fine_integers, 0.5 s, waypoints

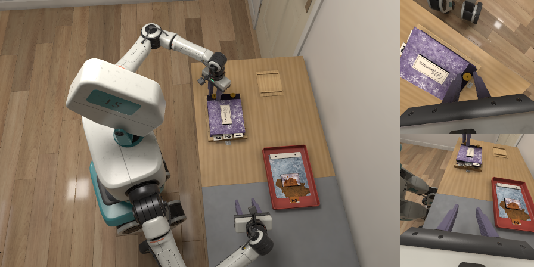R 397 -301 908, 19 64 -74, 96 -29 0, 54. L 490 225 865, 0 0 -100, -42 91 0, 35. Base. Camera 108 -504 2193, 17 39 -91, 93 -37 1
39667,-30077,90839,-20795,-15442,-7967,5391,48976,22519,86460,-6831,30661,1,3523,0,0,0

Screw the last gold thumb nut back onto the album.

39666,-30077,90833,-20794,-15441,-7965,5391,48967,22512,86453,-21673,22739,21,3522,-1,-1,-1
